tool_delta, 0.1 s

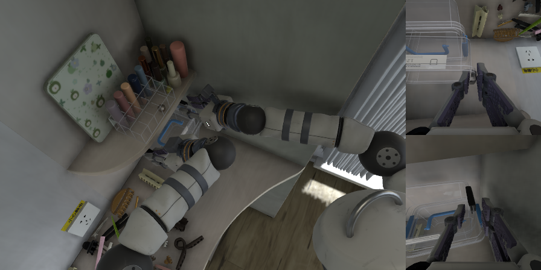R -95 698 461, -68 51 53, 63 4 78, 31. L -177 687 308, -71 64 29, -42 -6 -91, 13. Camera 1623, -7 88 47, 100 8 0

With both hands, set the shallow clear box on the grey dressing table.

R500500500500500500479 L500500500500500500496
